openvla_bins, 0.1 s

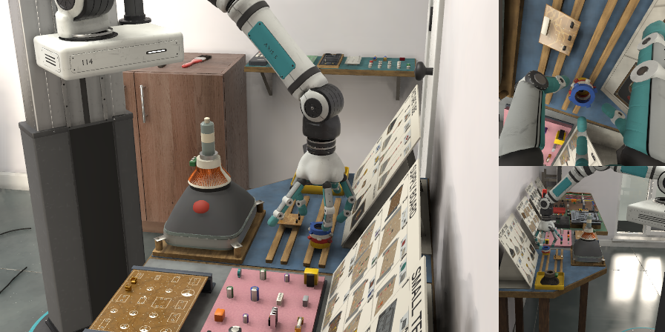R 152 106 1445, 2 93 36, 73 24 -64, 72, tips 0 -44 147, 113 -37 129, 26 35 146, -26 36 147, -113 -37 129. Base. Camera 710, -2 -93 -37

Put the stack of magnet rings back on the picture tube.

129 132 130 128 128 128 115 128 128 128 128 128 128 128 128 128 128 128 128 128 128 128 128 128 128
